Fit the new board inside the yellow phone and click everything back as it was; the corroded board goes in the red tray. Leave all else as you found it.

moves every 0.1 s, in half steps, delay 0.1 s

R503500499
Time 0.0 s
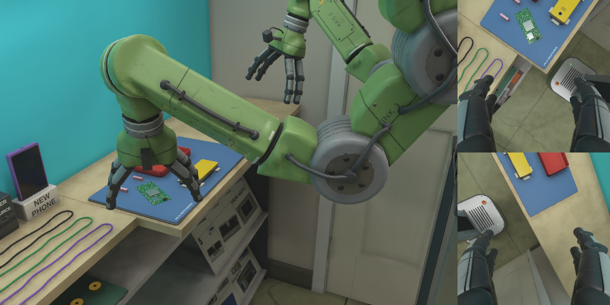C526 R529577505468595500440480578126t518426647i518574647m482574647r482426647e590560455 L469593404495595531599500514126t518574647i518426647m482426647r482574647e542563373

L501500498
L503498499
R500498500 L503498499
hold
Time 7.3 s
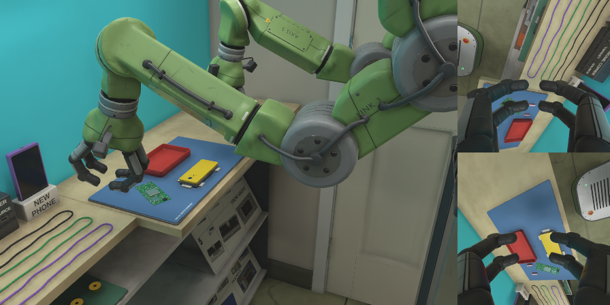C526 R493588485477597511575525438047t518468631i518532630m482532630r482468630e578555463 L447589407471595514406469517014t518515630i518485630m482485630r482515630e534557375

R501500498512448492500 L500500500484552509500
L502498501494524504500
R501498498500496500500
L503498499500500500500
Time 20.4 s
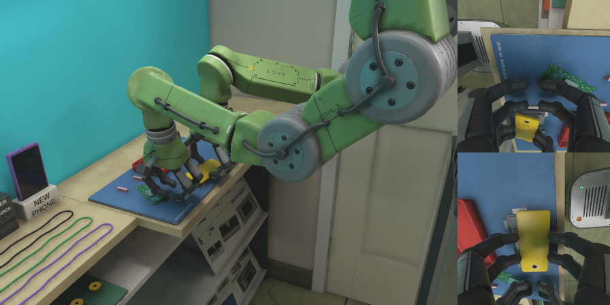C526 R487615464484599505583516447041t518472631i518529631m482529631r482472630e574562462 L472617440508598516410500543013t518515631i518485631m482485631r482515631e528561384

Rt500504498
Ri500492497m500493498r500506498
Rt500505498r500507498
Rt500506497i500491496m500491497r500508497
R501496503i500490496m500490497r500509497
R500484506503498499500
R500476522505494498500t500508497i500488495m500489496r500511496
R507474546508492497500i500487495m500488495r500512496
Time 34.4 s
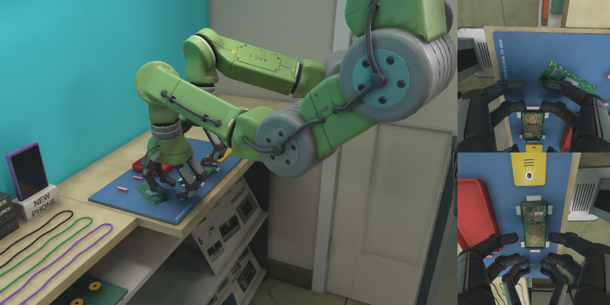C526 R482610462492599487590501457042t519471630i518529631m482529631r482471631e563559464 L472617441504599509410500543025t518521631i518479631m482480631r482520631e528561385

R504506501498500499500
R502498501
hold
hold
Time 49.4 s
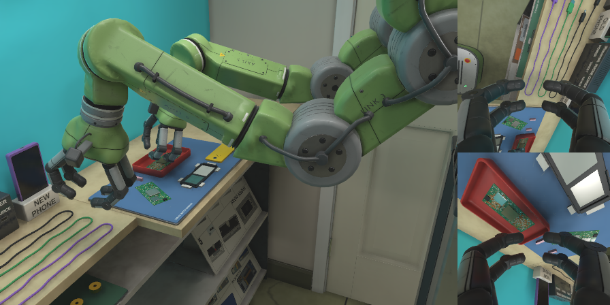C526 R457605466460591497530510405027t519478631i518521631m482521631r482478631e558563463 L443589393468595507406468513025t518521631i518479631m482480631r482521631e534557374

R499500465478564496500
R501500466478564491500
R501502466479564487500
R499504465483564484500
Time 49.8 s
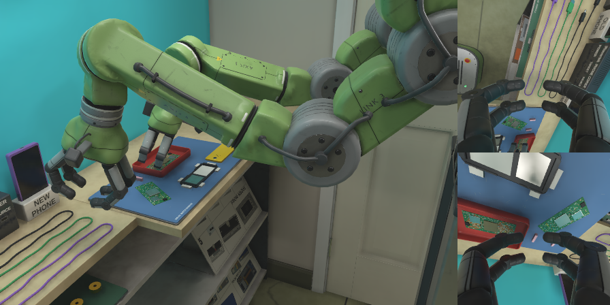C526 R456606457465594502477493403027t519478631i518521631m482521631r482478631e554562460 L443589393468595507406468513025t518521631i518479631m482480631r482521631e534557374

R499508465484564481500
R498510467488562476500
R498514467490560472500
R499514471491554473500
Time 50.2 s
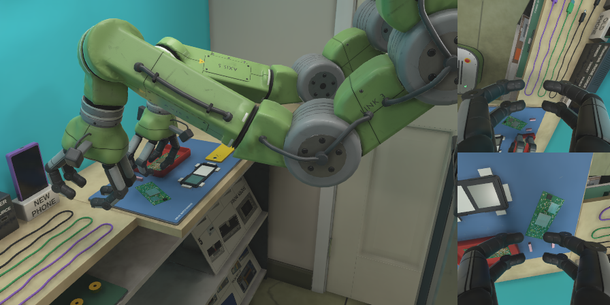C526 R456608451481598505439492421027t519478631i518521631m482521631r482478631e543557456 L443589393468595507406468513025t518521631i518479631m482480631r482521631e534557374

R499512476494546476500
R501504486497528486500
R504498495498510495500
hold
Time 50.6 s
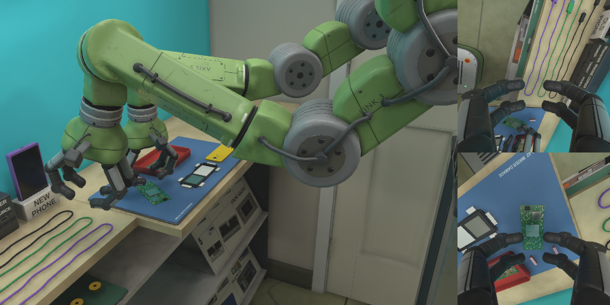C526 R456611446496600505419500441027t519478631i518521631m482521631r482478631e535553455 L443589393468595507406468513025t518521631i518479631m482480631r482521631e534557374

hold
hold
R500500500
hold
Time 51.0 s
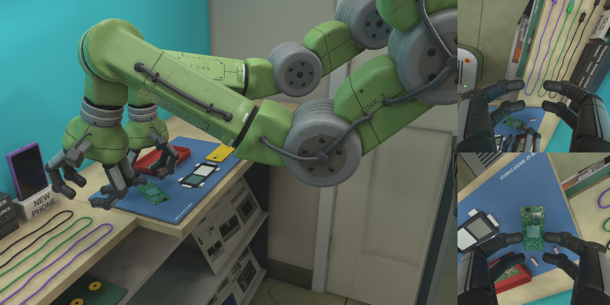C526 R456610447496600505419500441027t519478631i518521631m482521631r482478631e535553455 L443589393468595507406468513025t518521631i518479631m482480631r482521631e534557374

hold
R500512504
R499524508
R498530510
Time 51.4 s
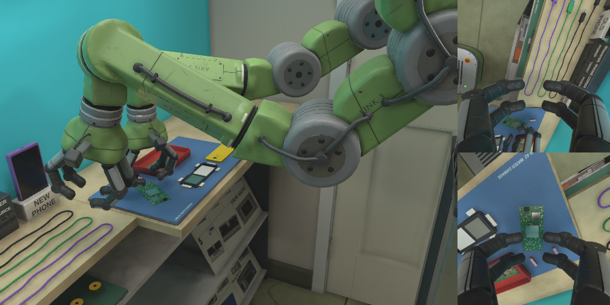C526 R456613447496600505419500441027t519478631i518521631m482521631r482478631e535553455 L443589393468595507406468513025t518521631i518479631m482480631r482521631e534557374

R498530510
R500524506
R504516501
R504508500
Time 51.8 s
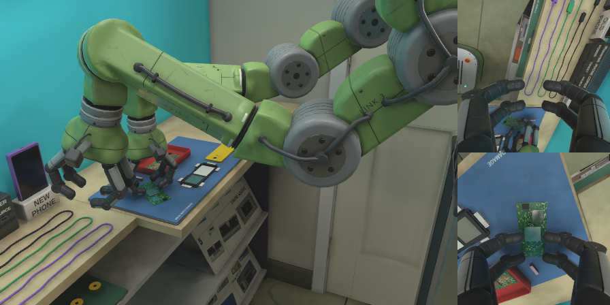C526 R455619448497600505419500441027t519478631i518521631m482521631r482478631e534554455 L443589393468595507406468513025t518521631i518479631m482480631r482521631e534557374

hold
hold
Rt500504500i500497500m500497500r500503500
Rt500506500i500495500m500495500r500505500
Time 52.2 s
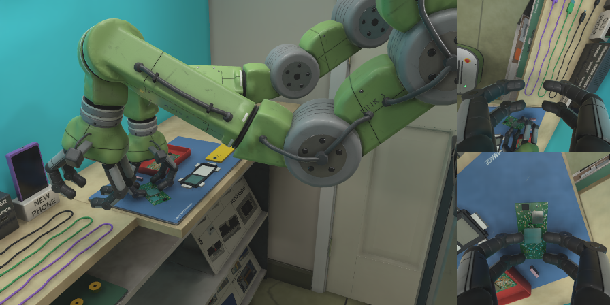C526 R455619448496600504419500441026t518479631i518521630m482521631r482478631e534554455 L443589393468595507406468513025t518521631i518479631m482480631r482521631e534557374

Rm500495500
Rt500499500i500495500m500495500r500505500
Rt500500499i500497499m500498499r500502499
Rt500502498i500495497m500497497r500503497
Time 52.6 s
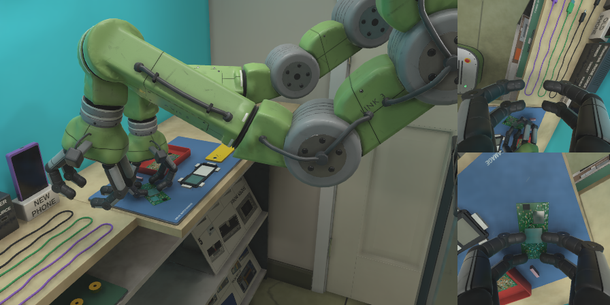C526 R455619448496600504419499441021t519481631i518518631m482515631r482484630e534554455 L443589393468595507406468513025t518521631i518479631m482480631r482521631e534557374

Ri500496498r500502498
Rt500505499i500495498m500497499r500503499
hold
Rt500504499
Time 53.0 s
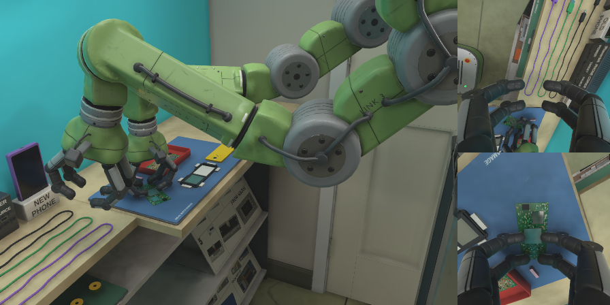C526 R455619448496600504419500441020t518482630i518518630m482512628r482488628e534554455 L443589393468595507406468513025t518521631i518479631m482480631r482521631e534557374

hold
R502500501
R504490501
R504478501501500503500
R504458501500500506500t500505498i500492497m500498499r500502499
R506446500500498511500
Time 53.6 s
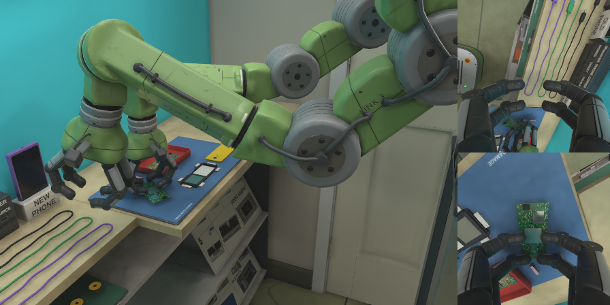C526 R455614448494600504419498441020t518482631i518518630m482511628r482488628e536554455 L443589393468595507406468513025t518521631i518479631m482480631r482521631e534557374

R513452505502482516500t500507497i500490496m500496499r500504499
R520470508504464521500
R528484511507450525500t500508496i500488495m500496499r500504499
R533492515509438525500
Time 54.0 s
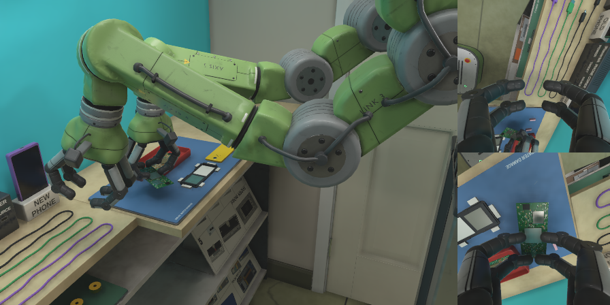C526 R458607449481598504432490428020t519482631i518518631m482508627r482492627e547559457 L443589393468595507406468513025t518521631i518479631m482480631r482521631e534557374

R535496516513432522500i500487494m500498499
R535498516514432519500t500507496i500489495m500500499r500499500
R533498513518432514500t500506497i500492496m500502501r500498501
R535500514522430509500t500505498i500493497m500504502r500497502
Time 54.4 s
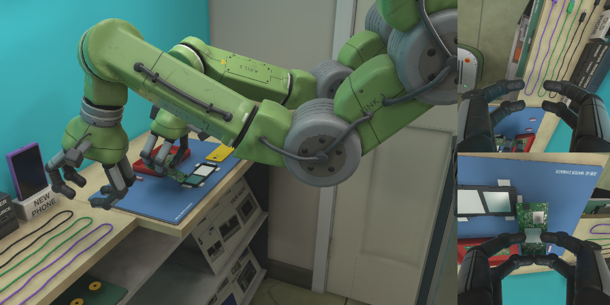C526 R465606453464593499483492402019t519482631i518517631m482507627r482492627e562565460 L443589393468595507406468513025t518521631i518479631m482480631r482521631e534557374

R533500515524430505500t500504498i500494497m500504502r500496502
R533500515523430501500t500503498i500495498m500504502r500496502
R533500515523430496500i500496498
R533502515523430492500i500495497m500501500r500499500
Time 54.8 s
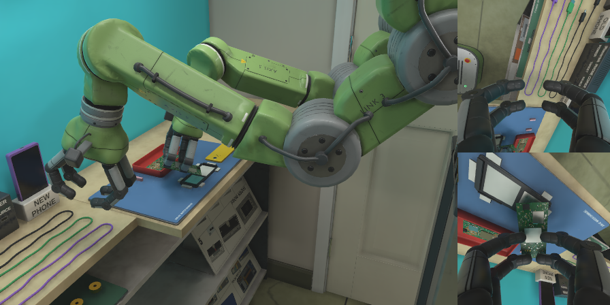C526 R471606456463593496528507404019t519482631i518517631m482511629r482488629e569565461 L443589393468595507406468513025t518521631i518479631m482480631r482521631e534557374

R531502514520430487500t500505497i500492496m500498499r500502499
R529502514516432481500t500507497i500490495m500495498r500505498
R527504513514434475500t500508496i500488494m500494497r500506497
R523508512513436473500
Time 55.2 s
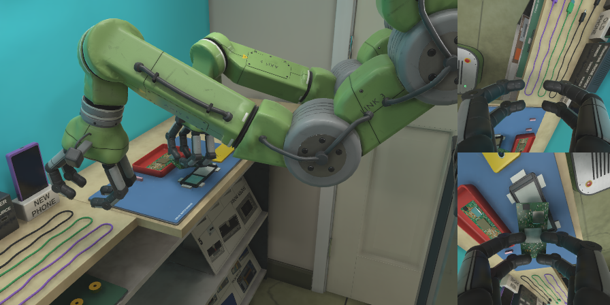C526 R477607459476597493572513432019t519482631i518517631m482509628r482491628e567562462 L443589393468595507406468513025t518521631i518479631m482480631r482521631e534557374

R518520509510454476500i500489494m500498499r500501499
R513530505506474481500t500506496i500490495m500501500r500499500
R507534503501490486500t500505497i500492496m500502501r500498501
R504530501501498492500i500493497m500503502r500497502
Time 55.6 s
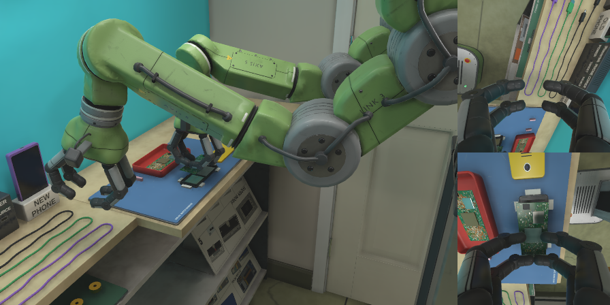C526 R481612460494600494590503456019t519482631i518517631m482507627r482492627e561560462 L443589393468595507406468513025t518521631i518479631m482480631r482521631e534557374

R502518501501500496500t500504498i500494497m500503502r500497502
Rm500503501
hold
Rm500501500
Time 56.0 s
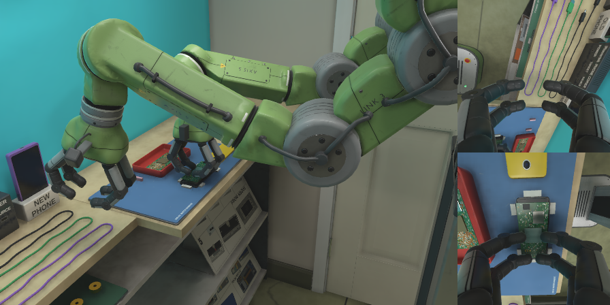C526 R481616460497600495590500457019t519482631i518517631m482511629r482489629e560560462 L443589393468595507406468513025t518521631i518479631m482480631r482521631e534557374

Rt500505498i500493497m500499500r500501500
Rt500506497i500492496m500498499r500502499
Ri500491496m500497499
hold
Rm500499500
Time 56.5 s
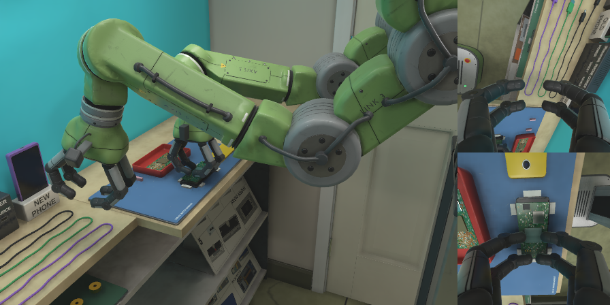C526 R481616460497600495590500457019t519482631i518517631m482509628r482491628e560560462 L443589393468595507406468513025t518521631i518479631m482480631r482521631e534557374

R503504499500498500500t500505497i500492496m500501500r500499500
R501508496
R501510496500498500500t500504498i500493497m500502501
R503510499
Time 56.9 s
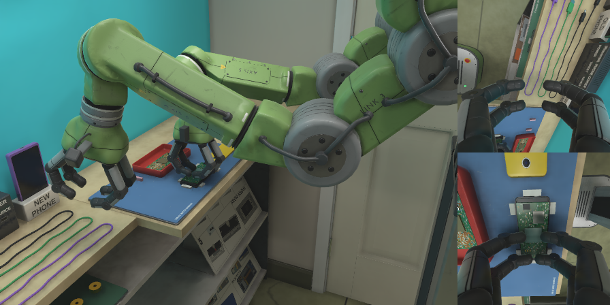C526 R481617460498600495591500458019t519482631i518517631m482509628r482490628e560561462 L443589393468595507406468513025t518521631i518479631m482480631r482521631e534557374

R504512500t500505497i500492496m500499500
R506516500i500491496r500501500
Rt500506498i500490496m500497499r500502499
Rt500508497i500488495m500496497r500504498
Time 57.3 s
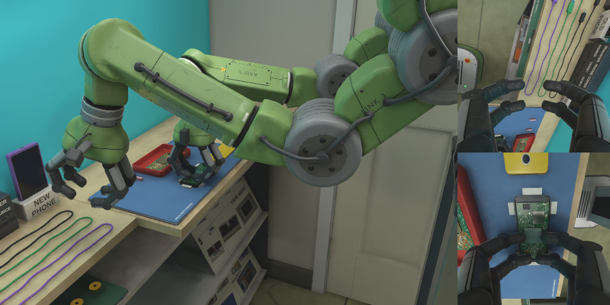C526 R481618460497600495591501458020t519482630i518518630m482509628r482490628e560561462 L443589393468595507406467513025t518521631i518479631m482480631r482521631e534557374

Rt500509497i500486494m500495497r500505497
hold
Rm500498499r500502499
Ri500487495
Rt500508497i500488495m500500501r500501500
R504508500t500507498i500489496r500500501
R504504500m500501500r500499500
R504500501t500506498i500490496m500501500r500499500
